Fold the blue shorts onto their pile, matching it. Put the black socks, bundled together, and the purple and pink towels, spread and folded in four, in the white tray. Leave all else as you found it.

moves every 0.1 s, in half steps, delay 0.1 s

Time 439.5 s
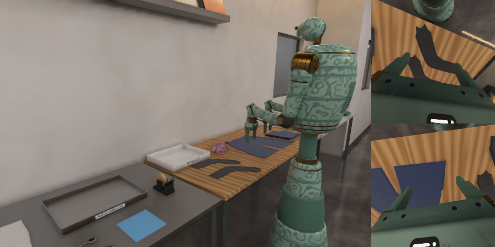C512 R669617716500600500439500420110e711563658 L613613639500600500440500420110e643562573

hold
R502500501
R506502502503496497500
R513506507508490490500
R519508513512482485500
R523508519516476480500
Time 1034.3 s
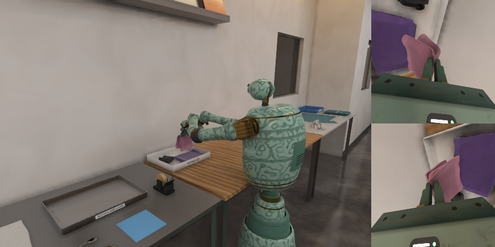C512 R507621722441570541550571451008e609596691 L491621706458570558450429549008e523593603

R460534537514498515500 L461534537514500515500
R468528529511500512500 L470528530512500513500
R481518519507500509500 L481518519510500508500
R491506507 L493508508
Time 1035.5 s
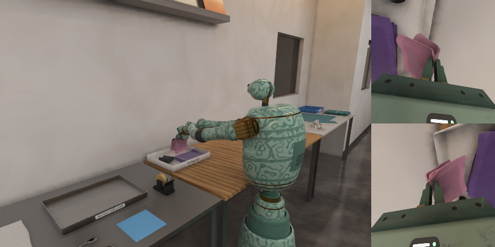C512 R498629730434558548542581459007e605595686 L482629714451558565458419541008e528593609

hold
hold
hold
hold
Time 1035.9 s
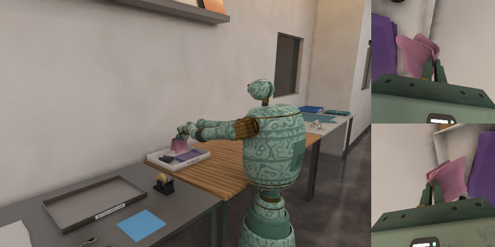C512 R498629730434558548542581459007e605595686 L482629714451558565458419541008e528593609

hold
hold
hold
hold
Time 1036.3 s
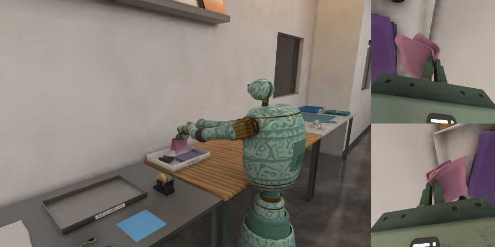C512 R498629730434558548542581459007e605595686 L482629714451558565458419541008e528593609

hold
R506504496 L506506496
R512512491500500500500 L512514489500500500500
R518518485498502499500 L519518481499500497500
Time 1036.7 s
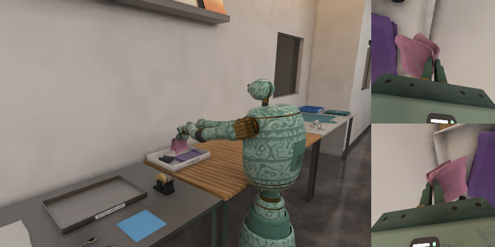C512 R499630730434559547542581459007e606597687 L483630714451558565458419541008e528595607

R524516479496502499500 L523518476497500497500
R529512472495500496500 L529514472495500496500
R532508469496500494500 L530508470496500494500
R532508469494500494500 L530510468494500494500
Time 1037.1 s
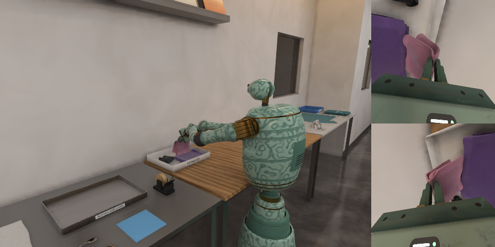C512 R505634725436562546544578456007e612603690 L489634708453562563456422544008e524600601

R530512468492500493500 L532510469492500493500
R532516471492500493500 L532516469493500491500
R532518471493500491500 L532518471493500491500e490508481
R529520472491500490500 L529520472491500490500
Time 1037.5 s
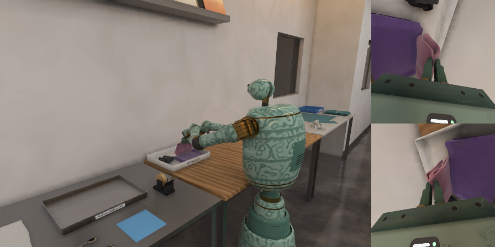C512 R511637718439567543548574452007e617608691 L495637701457567560451427547008e522603596

R526524473489500490500 L526522473491500490500
R526528475491500490500 L526528475491500490500
R526528475491500490500e510508501 L526530475489500490500
R523532476489500490500e508506501 L523532476489500490500
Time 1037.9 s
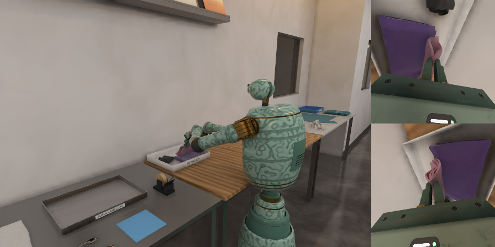C512 R517642712444574538553567447007e620611691 L501643696462574555446434552007e522606593

R523534478489500488500 L523532478491500490500
R523534478489500488500 L523534478489502490500
R521534478489500488500 L521534478488502487500
R520536479488500487500 L520536479488500487500
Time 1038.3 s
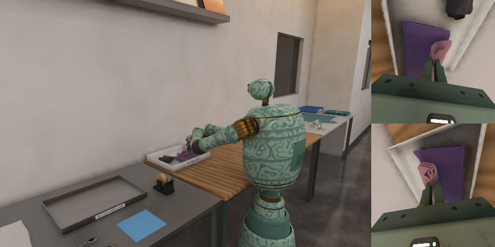C512 R522650707451581532558558442007e621614690 L506650691468581549442443558007e522608592

R517536483488500487500 L519536483489500490500
R513528488491500490500 L515528486491500490500
R510520491494500494500 L508520490492500493500
R506510494495500496500 L504510495
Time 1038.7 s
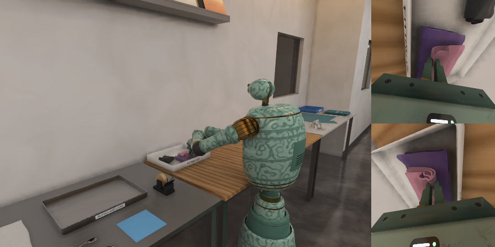C512 R525657704457587525562549438007e621615688 L509657688475587542438452562007e524610592

hold
L503498499
hold
R502500501500500500507
R503500499 L501498498499500497500
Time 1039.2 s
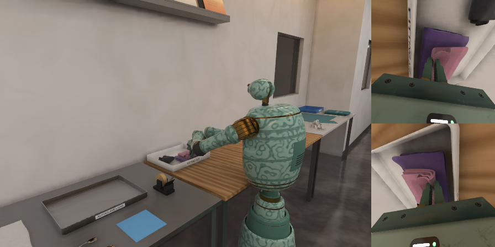C512 R526658704458587524562547438007e621615688 L510658687475588542437453562007e524610592

R503498499499500497510 L503498499499500497506
R503498497499500497505 L503498497
R503498497499498497504 L503498497498498499509
R505500498 L503498497497498497500
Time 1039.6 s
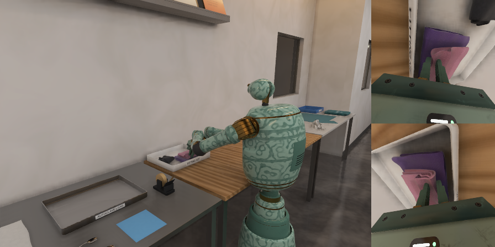C512 R526658703459588523563546438014e621615688 L510658687476588541437454562022e524610592

R505498498499500497513 L505498498497500497504
hold
R501498496498500499500 L503498497
hold
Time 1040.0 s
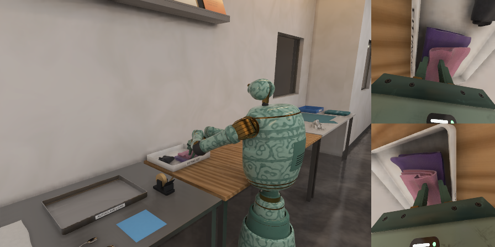C512 R527658703460589523564544437027e621615689 L511658686477589539436456563026e524609592

hold
hold
R505486498 L504486495498500499500
R509470493498500499504 L507472492499500497504
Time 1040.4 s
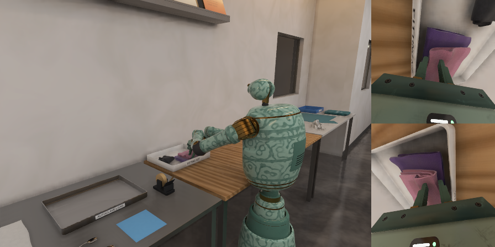C512 R527657702460589522564544437027e621615689 L511657686478589539436457563026e523609592

R515456488497500497500 L510456489497500497500
R515444486496500494508 L512446483495500496505
R519440490496500494500 L509442480495500496500
R522438493496500494512 L507440479496500494504
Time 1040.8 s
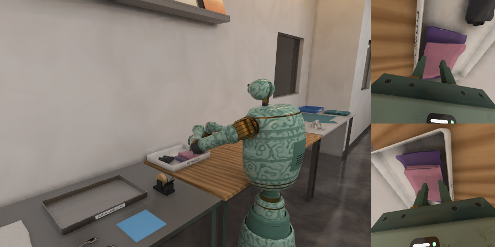C512 R531645700463591519565540436027e621612691 L513646683480591536435460564035e520605591

R525440496494500494500 L504442476494500494500
R527440501494500494504 L499440474494500494504
R530440506494500494500 L495438471494500494500
R529442508494500494500 L494442470493500495500
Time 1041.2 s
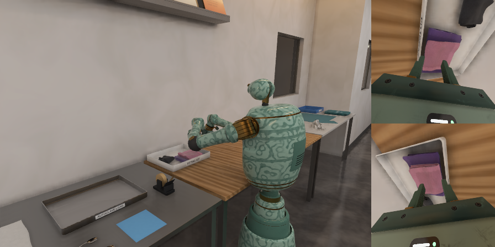C512 R537632700467593515567535434043e622607695 L513633677484593533433466566043e516599589

R525454507496500494500 L493454476495500496500
R517468506497500497500 L493468483495500496500
R509484503 L497482490
hold
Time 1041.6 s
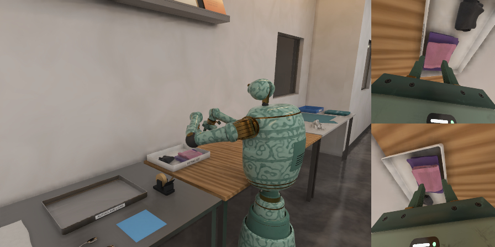C512 R540625702469594513568531434043e623603698 L512625673487595530432469567043e513594588

R500498500 L501500498
hold
hold
hold
R513494498500502500504 L501494490500500500504
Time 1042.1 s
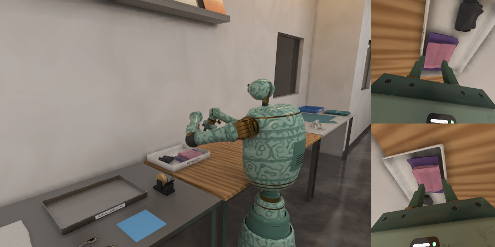C512 R540625702469594513568531434043e623603699 L512625673487595530432470567043e513594588

R526488499500502500510 L504486478501498498510
R539480499500502500500 L506478466503496499500
R549476498498504499505 L509474457502496501505
R553474500497506501500 L510474453500496500500
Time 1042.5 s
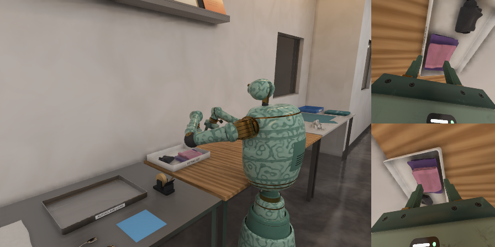C512 R547622701469594513567531432058e629602703 L513622667487594531431469565058e510593582

R553474500499506502506 L508474454501496498506
R554474498500504500500 L508472454501496498500
R554472498498504499505 L508472452501496498505
R553472500498504499500 L508472452500496500500
